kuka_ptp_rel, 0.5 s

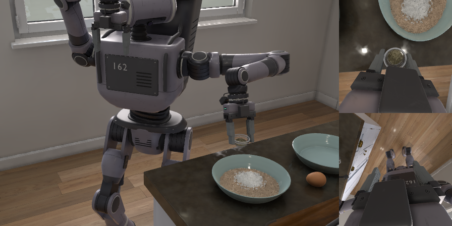R joints 152 -1 -112 66 -26 100 -119, 340 15 333, 0 0 -100, 0 -100 0, 94. L joints 69 105 -62 132 -101 81 -118, 328 467 67, 33 20 -92, 54 -84 0, 58. Torso joints 349. Camera 1493 573 689, -87 -27 -42, -30 95 2

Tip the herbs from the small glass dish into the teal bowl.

R: PTP_REL {A1 0.16, A2 0.13, A3 0.06, A4 0.25, A5 0.04, A6 -0.07, A7 0.12}
L: PTP_REL {A1 1.55, A2 -18.48, A3 8.13, A4 -21.31, A5 -0.26, A6 12.74, A7 4.52}
L: GRIP(48.3)
